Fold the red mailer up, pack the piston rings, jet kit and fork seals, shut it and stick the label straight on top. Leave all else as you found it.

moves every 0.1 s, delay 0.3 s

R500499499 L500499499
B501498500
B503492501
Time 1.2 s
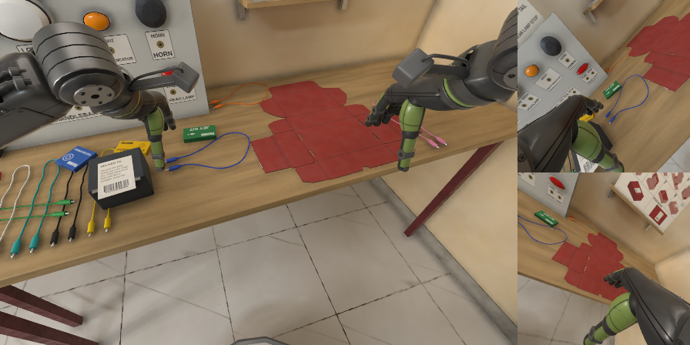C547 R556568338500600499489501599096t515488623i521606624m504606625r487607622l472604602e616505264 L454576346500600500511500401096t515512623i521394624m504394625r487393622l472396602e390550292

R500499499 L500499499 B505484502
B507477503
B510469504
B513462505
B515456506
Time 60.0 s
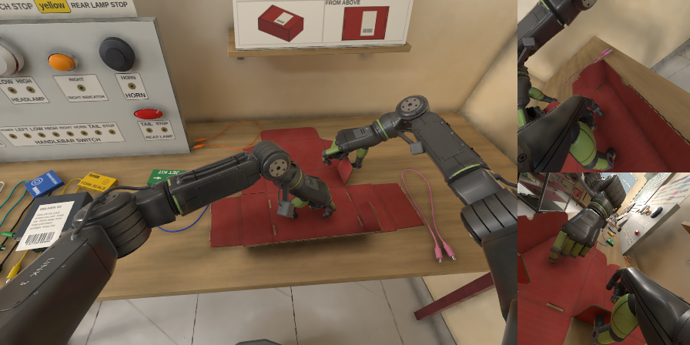C547 R557623375478598500402478503032t516515608i516579608m506544574r490540566l478540559e598583306 L533632341501600501400501493041t512491620i515413622m506456574r490460566l479461559e442586307

R482514498500500505500
R487515499500501505500 Li499496500
R492514499500500505500t500501500
R495510500500500505500 Lt501500501
R498506500
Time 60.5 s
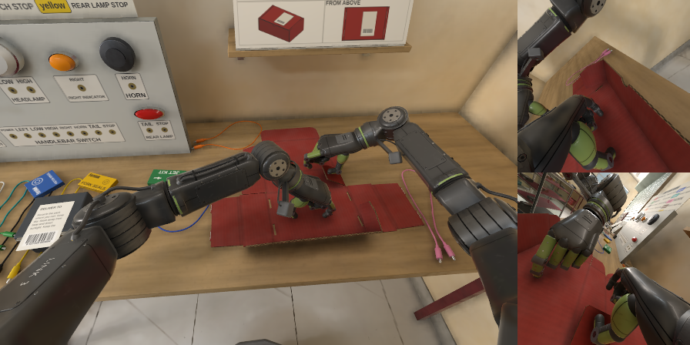C547 R544627374469595500405469503032t516515607i516579608m506544574r490540566l478540559e594588305 L533632341502600501400502493041t512491620i515413622m506456574r490460566l479461559e442586307

R499503500500500502500
R499503500t500500501
hold
Rt500499501
R502499500500499498500t499497503i499502503 L497516500
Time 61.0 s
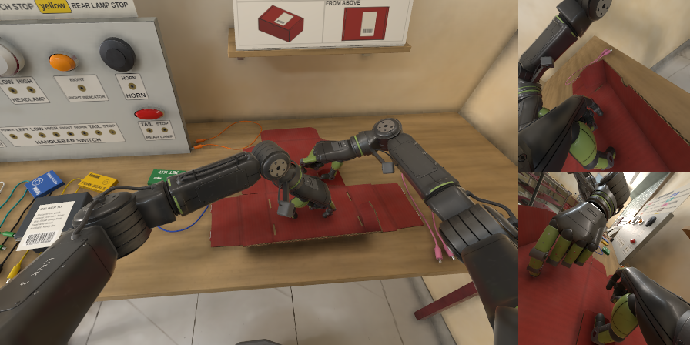C547 R541631374463593501407463503030t516516607i516579608m506544574r490540566l478540559e592591305 L532632341501600501400501493041t512490620i515412622m506456574r490460566l479461559e442586308

R509487499500497495500t499496504 L497513499t501501500
R518474498500496491500t499496504 L496507499499499501500t502503504i500494503
R524465495500495488500t500497503 L493495499499497500500t502503505i500493504
R522464489500494487500t501496506i500507511 L488481498500493499500t502502500i500502495
R514469480501495488500t501495509e520481495 L483464497500489497500t502500492i500507494
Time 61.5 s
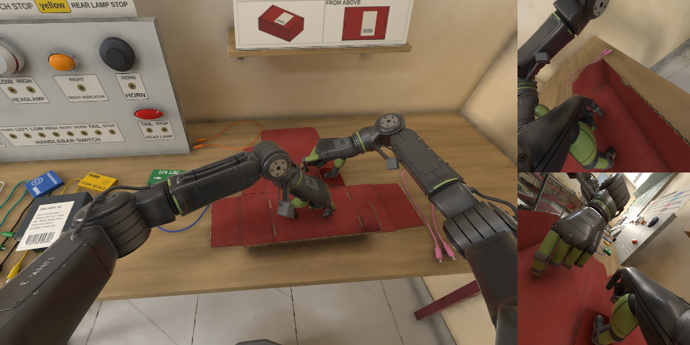C547 R544627373467595500405467500034t514513610i515581611m506544574r490540566l478540559e593590305 L532632341501600501400501493041t512490620i515412622m506456574r490460566l479461559e442585307

R507477471501496489500e523486488 L479456494501485496500i500508492
R501485464501497490500 L478463491501483496500t501498491i500505492
R498491462500498492500 L480474488501483497500t500497494i500504494
R497495464500499494500t500499500 L482485485501483498500t501493498i501506499m500500499r500500499l500500499
R496497468500499495500 L483492482501482498500t500499498i500501498m500500499r500499500l500500501
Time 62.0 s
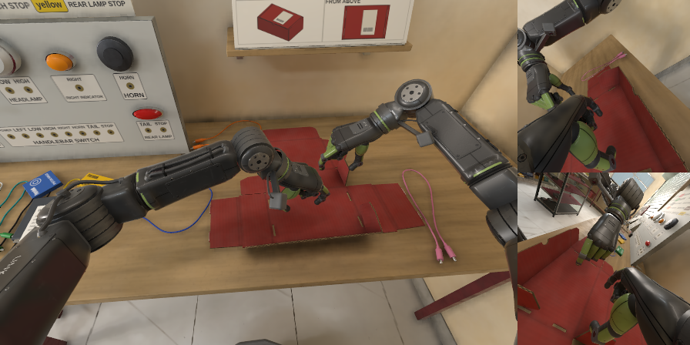C547 R553612362489599499401489491044t515506620i515588622m506544574r490540566l478540559e604579301 L524617339505600502404505474039t515490616i515416618m506456574r490460566l479461559e431582306

R496499471500499497500 L484495480501482498500t500495499i500505499r500500499l500500499
R496501474500499498500 L483495480501482498500t500491498i501509497m500500497r500500497l500500498
R496503477 L483496480501482498500t500502499i500498499m500500501r500500501l501500500
R496505478 L484496480502482498500l500500501
R496509479501500501500 L485497480502482499500r500500502e496506495
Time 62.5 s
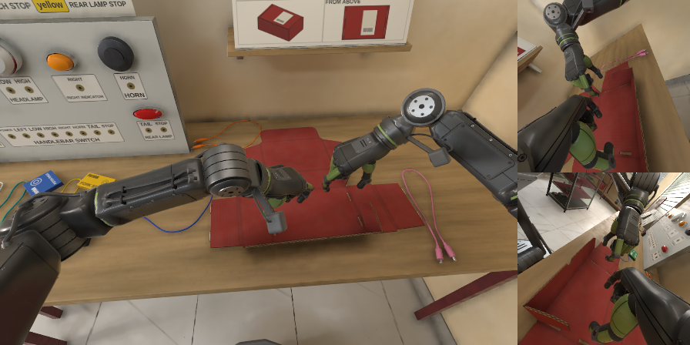C547 R551611345499600500401499489045t515506621i515588622m506544574r490540566l478540559e614577292 L515611330508599507418510444030t515484611i515422612m506456573r490460565l479461559e419583303

R496518479503500501500t500496503i500507503 L485498479501482499500
R497530480506500501500t502494504 L486500478500482499500
R498534483507500501500t502494503 L488502478499482500500
R498528489505500501500i500501501 L489505477499482501500
R498521495503500501500t498499500 L490507477499482501500
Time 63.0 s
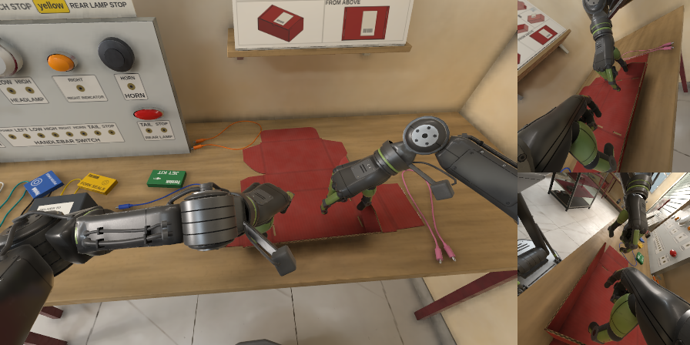C547 R549618334499600503401500489050t515503623i515592624m506544574r490540566l478540559e619577284 L507610320508599513442515420034t515487610i515419611m506456574r490460566l478461559e415588299

R499518498 L490508476498482501500
R499515499 L492509476498483501500e521503506
R499512499e499502500 L495510477498485501500e518470525
R500514499 L494514481498487502500e517439538
R501515500 L493527491498490502500e512454525
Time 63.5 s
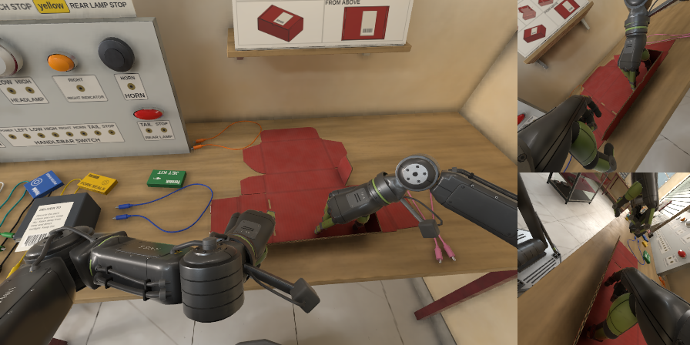C547 R549631330498599510401499489056t515498624i515595625m506544574r490540566l478540559e622580277 L501613308504599513473513405034t515487610i515419611m506456574r490460566l478461559e422596297

L495538498498494502500e503490506
Rt501503501 L498527501
L499509502
Rt501504501i502501500
R502515500
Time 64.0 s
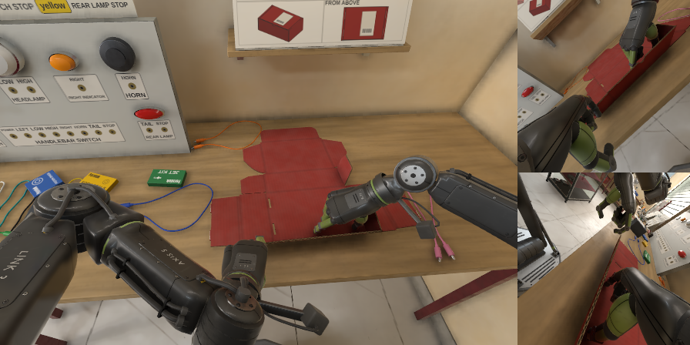C547 R549631331498599511401500489058t514497624i514595625m506544574r490540566l478540559e622580278 L498626302500599512491512401034t515487610i515419611m506456575r490460566l478461559e429580308

Rt501505501
hold
Rt501505501 L500501502
L500501504
Rt501505501
Rt501506501
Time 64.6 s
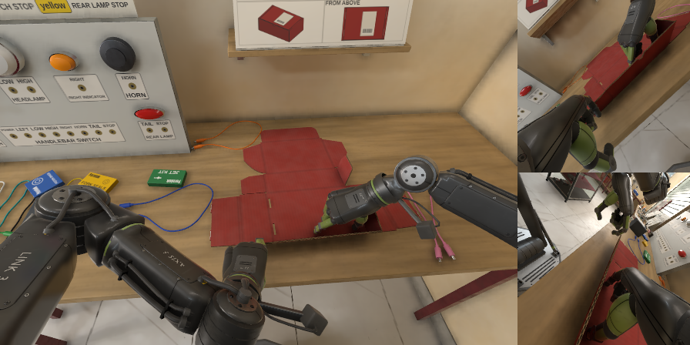C547 R549631331499599511401500489057t515497624i515595625m506544574r490540566l478540559e622580278 L498626302500599511490511401034t515487610i515419611m506456575r490460566l478461559e429581308

hold
hold
L499499515
Rt501506501 L498497528501500499500
Rt501506501 L498496533
Rt501507501 L500496533i500499500e488485502
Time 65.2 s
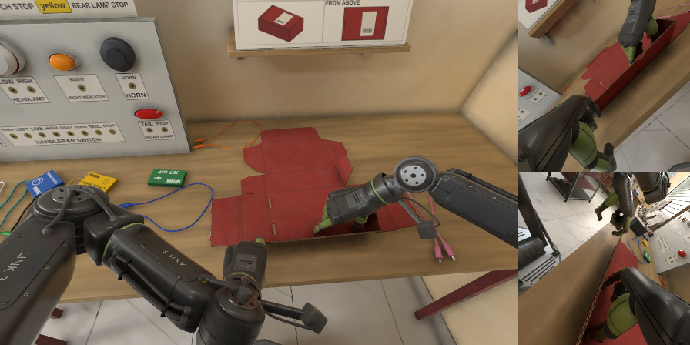C547 R549631331499599511401500489057t515497624i515596625m506544574r490540566l478540559e622580278 L498627303500599511490511401034t515487610i515420611m506456575r490460566l478461559e428581308

Ri502499501 L505496532
L511497529t500499500i500499500
L518498523t500500499i500500499
L523498518t500498498i500501498
L524499512t500494500i501506499m500500499r500500499l501500499
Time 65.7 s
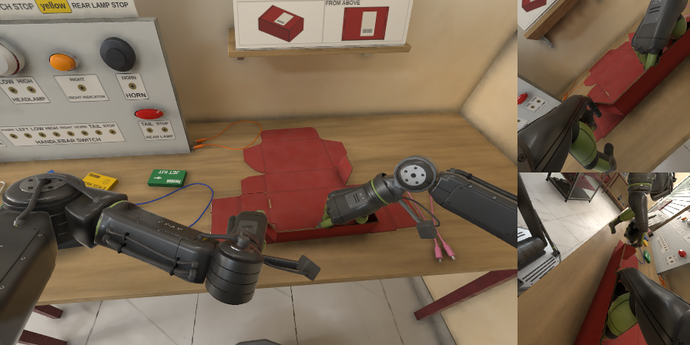C547 R549631331499599511401500489057t515498624i515596625m506544574r490540566l478540559e622580278 L499625320501599512491512401034t515487610i515420611m506456575r490460566l478461559e422575309

Rt500508501 L522500507t501487497i502512496m500500497r500500497l501500497e520499505
L516500504t502480495i503518493
L511500502t503476489i505521488m500500497r500500497l501500497
L509500502i503516492m500500497r500500497l501500498
Ri502498500 L509500503t503483492i502510497m500500497l500500498
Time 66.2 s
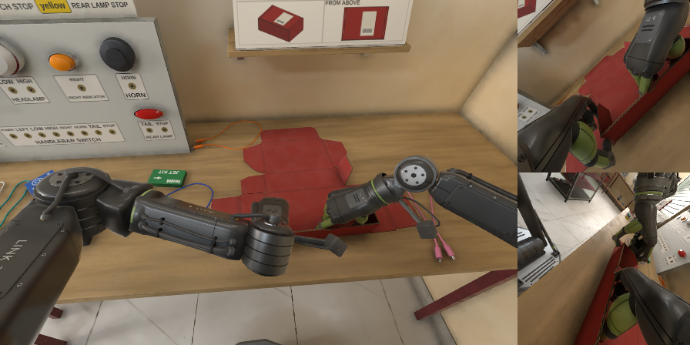C547 R549631331499599511401500489057t515498624i515596626m506544574r490540566l478540559e622579278 L511624327501599512491512401021t515479608i517429608m506456573r490460564l479461558e432574311

L509499503t503486494i500503502m500500497r500500497l500500498
L509499503t504481492i501507500m500500497l500500498
Rt499509501i504498501 L509500502t503483492i501508498m500500497r500499497l500499498
L509501502t503486494i500507498m500500497l500499498
L511502501t503491495i497503499m500500497r500499498l500499498
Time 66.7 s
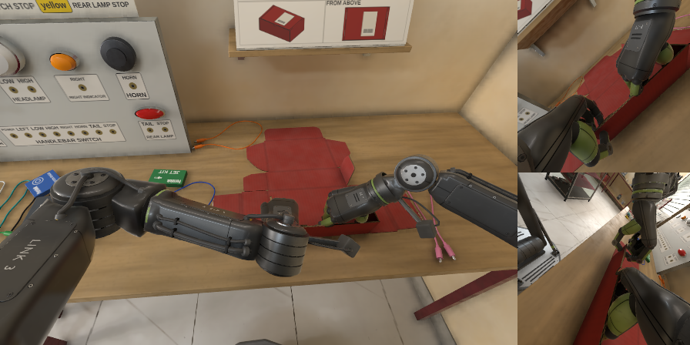C547 R549631332499599511401500490057t516497624i514595625m506544574r490540566l478540559e622580278 L515624326501599512491512401001t516467605i520445602m506455568r490460560l479461554e437575312

Rt498510501 L513502500t502490494m500500497r499499499l500499499
Rt498511501i505499501 L510502500t503483490i500510494r499498499
Rt498511501 L507501499t503480488i503515490l500499500
L507501498i502516489
Rt498511501 L509501498t503477487i501520487r500499499
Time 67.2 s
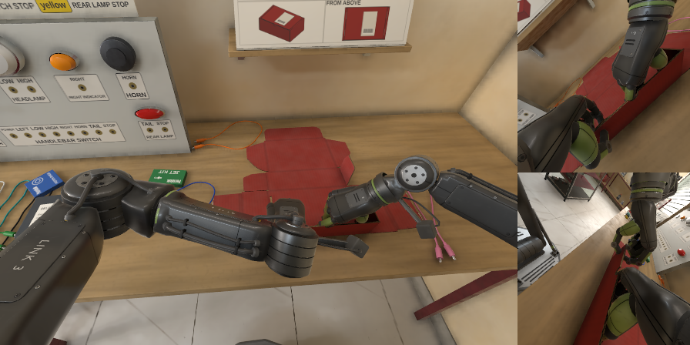C547 R549631332499599511400500490057t516497624i514595625m506544574r490540566l478540559e622579278 L518624326501599512491512401001t517465605i519443606m506455563r490459557l478459551e441576311

Ri505498501 L508501498t505478486
L509501498l500500499
Rt497512501 L509502498t506477485i504518488
hold
Rt497513501i506499500
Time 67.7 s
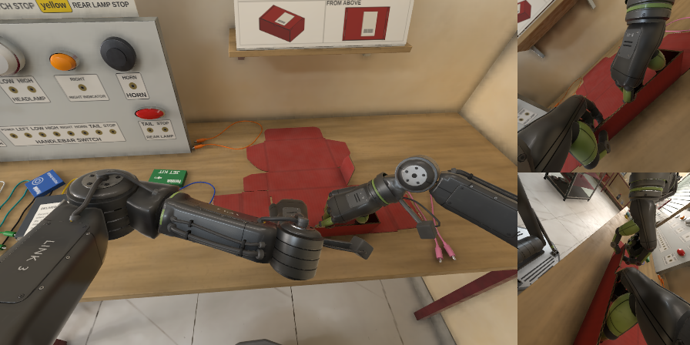C547 R550631332499599512400500490057t516497624i514595625m506544574r490540566l478540559e623579278 L520624326501599513492513401000t515465606i519444606m506455563r490457556l478458551e443576312

hold
R501515497498498500500t497514501
Rt496514501i505499501 L507501499t504482489i503514491
Rt496515501 L506499499t501493497i501505498
L504495499t500501500i500499500
L501489499t500504500i500497500e498491503
R500514497 L497483501t500505500i499495499
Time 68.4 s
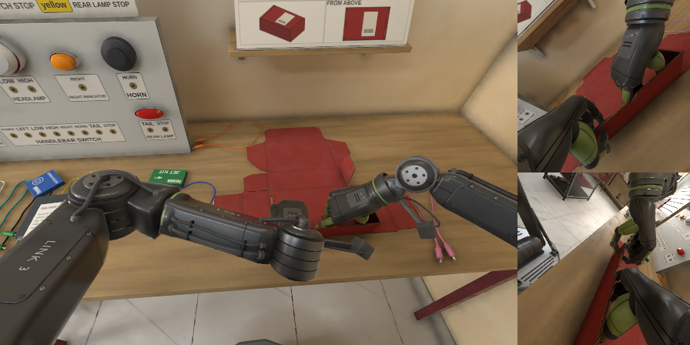C547 R550631332499599511400500491058t516497624i515595625m506544574r490540566l478540559e623579278 L520624326501599513492513401000t515465606i519443606m506455563r490457556l478458551e443576311

R500511497i504496502 L492479504500502500500t500513500i498485500m500501505r500502504l501501504
R499506499t497511502i504497502 L489479506500504500500t502507500i498490501m500501507r500501504l500501503
R499499506497498501500t498510502 L486483509500507500500t502515500i498484501m500501507r500502507l501502506
R499494516495498500500t500509500i501493500 L485489510500511500500t500509500i499490501m500500506l500501503
R499497529493498500500t501500499i497491496 L483494513501515499500t500507500m500500504r500499503l500500503
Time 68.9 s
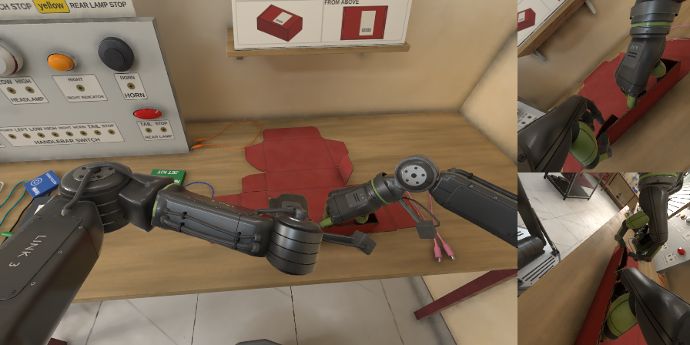C547 R549631331500599511400501491056t514500624i516598625m506544574r490540566l478540559e622579278 L518618325502599513490513401011t514472607i518436607m506456564r490458557l478459551e440572312

R499502535492499500500i496497498 L482497514501517499500i500498500m500500503r500500502l500500502e461488493
R499508525495499499500t501497497i497498497 L482498514502518499500r500500502
R500512511498500499500t499507498i499493500 L483498514502519499500r500501502
R501514503t497522499i501478498m500500497r500501498l501500498 L484499515501519500500l501500501
R501515500t497533497i503470495r500500497 L484500517501518500500
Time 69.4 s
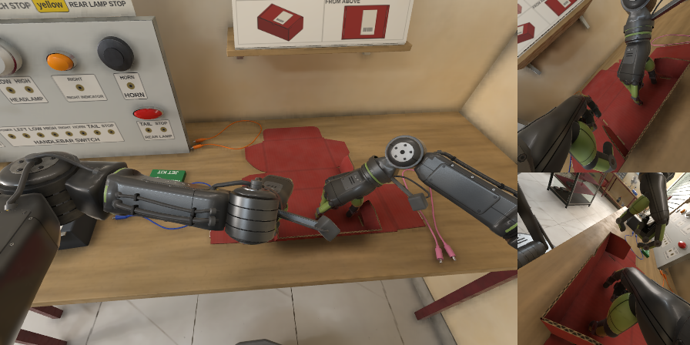C547 R549631341499600500401499489046t516506625i516588624m506544574r490540566l478540559e614584287 L510612331505599513468514406032t516485607i516421608m506457573r490459564l478460557e423566310

R501516500t496528498i502476496m500500497l501500497 L484503520500518499500r500500501
Rt496522498i501495498m500500497r500500497 L485507523500518500500l500500501
Rt494494498i498526503m500500503r500500502l500500502 L486510525500518500500
Rt492493497i498526502r500500502l500500502 L488513525499518500500e496486499
Rt491493497r500500503 L492508517500511500500e502488502
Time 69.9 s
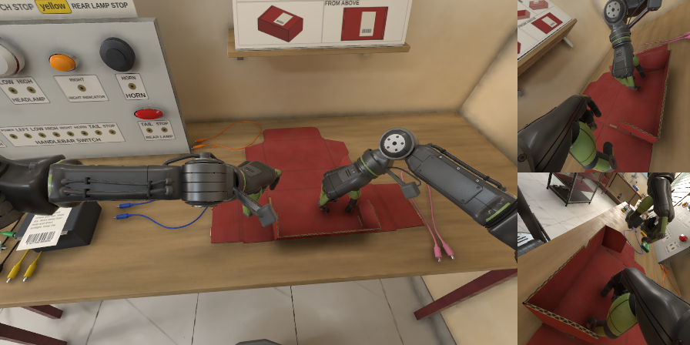C547 R551632346503600500401503490027t521511623i517562620m506544571r490540563l479540557e612585291 L502613341510599512437516424032t516485607i516421608m506457574r490460566l479461559e406561305

Rt490496498i498520501r500500502l500500502 L498502507
Rt491499499i498522501
Rt493500500i498524502
Rt500500501i498525501
R499500501500500500500t498501501i498523500 L499500501
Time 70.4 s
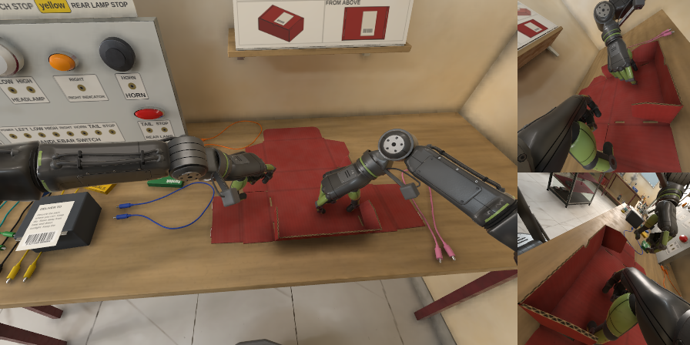C547 R550632346501600499401501490040t519504619i516574620m506544574r490540565l479540559e612585290 L497617350512599510421515440032t516485607i516421608m506457574r490459566l479461560e404556303

Rt495503500i498523499
R499501500500500499500t496503500i500505500
Rt497502500i501490501
Rt498502501i501486502
R499501497t499503500i501489501 L498501501500502500500
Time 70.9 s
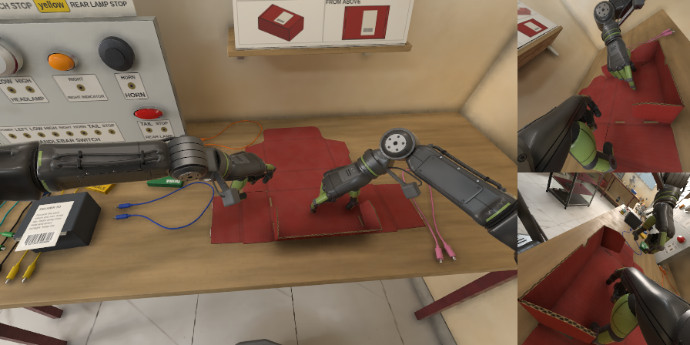C547 R550632346500600499401500490053t516504620i514601621m506544574r490540566l479540560e612585290 L497617349512599510421515440032t516485607i516421608m506457574r490459566l479461560e404556302

R499505496501499500500t503504500i501491501 L495508510499509501500
R499507495t500504499i500492500 L492514520499514502500
R499508495500499500500t503503499i501492500 L491515526500515502500
Rt499503499i501492500 L492516526500515501500e511531503
Rt499503500i502492501 L493517525499516501500e515539502
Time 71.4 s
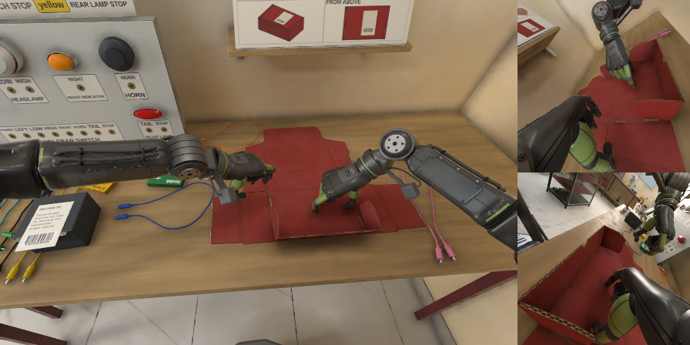C547 R550632346500600500401500489045t513507620i515592622m506544574r490540566l479540560e612585290 L497619351512599508418514445032t516485607i516421608m506457574r490459566l479461560e405555303

R501507496t499505500i502492501 L492520523499516502500
Ri502492501 L495521517500512501500
Rt499503499 L499522508
Ri502491500 L500516502501502500500
Rt500501500
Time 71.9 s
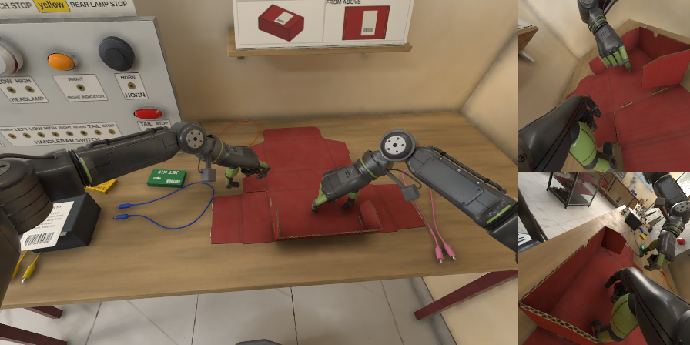C547 R549632345499600501401499489042t512510620i514590621m506544574r490540566l479540560e612585289 L492628365510599503405511470032t516485607i516421608m506457574r490459566l479461560e413568306

Rt500499500i503491501
L500499500
hold
Ri502494501
R502509496t499500500
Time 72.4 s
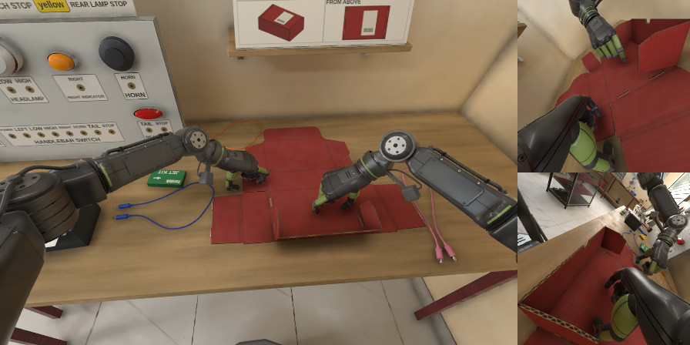C547 R549632345499600501401499489039t512512619i515587621m506544574r490540566l479540560e612585289 L492635367511599503404511476032t516485607i516421608m506457574r490459566l479461560e417573306

R502512496
R502513496i502495501
R502514496
R502515496
Ri502496501
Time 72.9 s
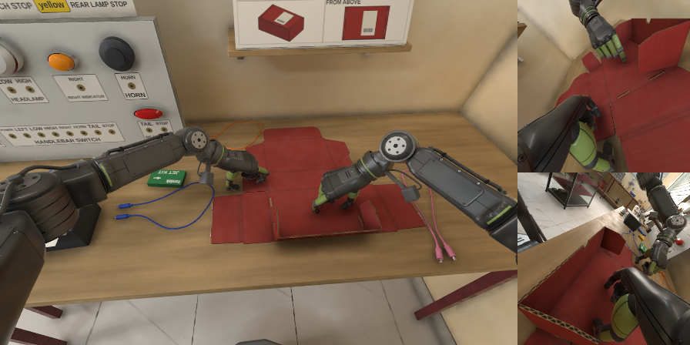C547 R549632345498600501401498489039t512511619i515586622m506544574r490540566l479540560e612585289 L492635368510599503404511476032t516485607i516421608m506457574r490459566l479461560e418573307

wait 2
L501493502500501500500
Ri502497502 L502489504
R502516496 L502497504500501500500
L502508503
L501508502500501500500
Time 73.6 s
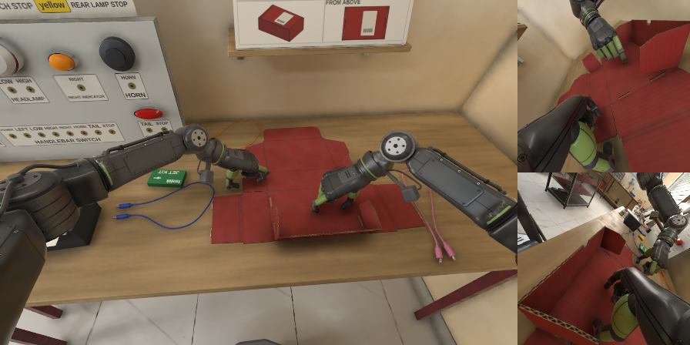C547 R549632346497600501401498489039t512511619i515587622m506544574r490540566l479540560e612586289 L492633368511599503403511476032t516485607i516421608m506457574r490459566l479461560e418573307

Ri501498501
hold
Rt499499501 L500500500
hold
Rt500499500i501499501
Rt500499500 L500500499
hold
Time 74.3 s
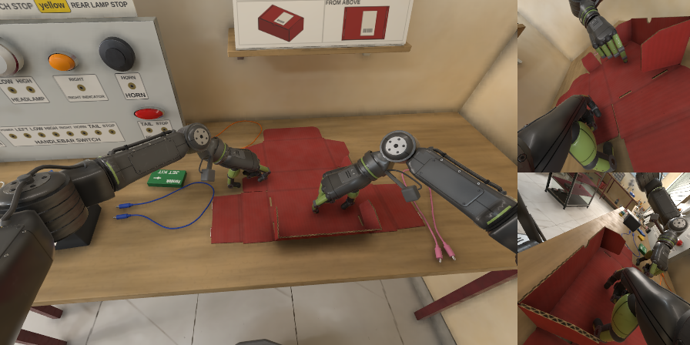C547 R549632346497600501401497489039t512511619i515587622m506544574r490540566l479540560e612586289 L493635369511599503403511478032t516485607i516421608m506457574r490459566l479461560e420574308

hold
Rt499499501i501500502
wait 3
Ri502501501 L500501500
hold
L501502500
Rt500499501i501502501 L502502501
L503502501
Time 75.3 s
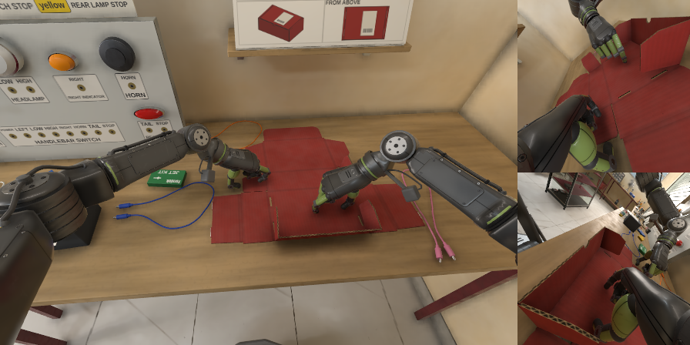C547 R549632346497600501401497489039t512511619i515586622m506544574r490540566l479540560e612586289 L493635369510599503403511478032t516485607i516421608m506457574r490459566l479461560e420574308

L504502501
L505502501
Rt500498501i501502501 L505502500t500499500
L500500500
Rt500497501i501503501 Lt500499500
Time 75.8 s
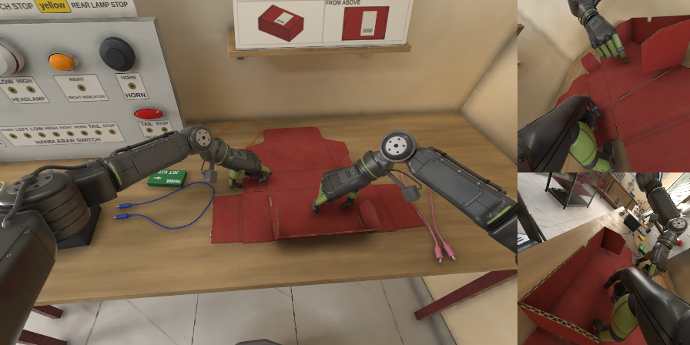C547 R549632346497600501401497489039t512512619i515587622m506544574r490540566l479540560e612586290 L494635369510599503403511478032t516485607i516421608m506457574r490459566l479461560e421574308

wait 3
Rt500496501i501504501 L500501501t500499501
L501501501
hold
L502502501
Rt500495500
Rt500496500i501505500 L502499500
